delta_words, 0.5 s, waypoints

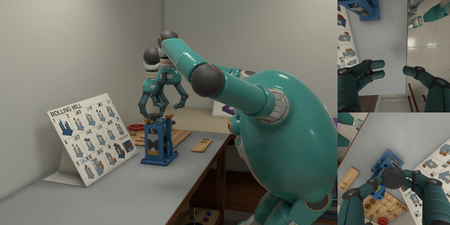R -63 360 1594, 0 100 1, -90 1 -43, 42, tips 0 -32 145, 12 27 146, -12 28 146. L 0 293 1386, 0 100 -1, 90 -1 -43, 34, tips 0 26 130, 12 -25 130, -12 -25 130. Base. Camera 1369, 0 22 98, 100 1 0

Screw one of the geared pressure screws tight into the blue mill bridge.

R up 1 near 2 cw 68 close 15t500518495i500488497m500489497 L right 0 open 1t500500500i500500500m500500500 B500500500
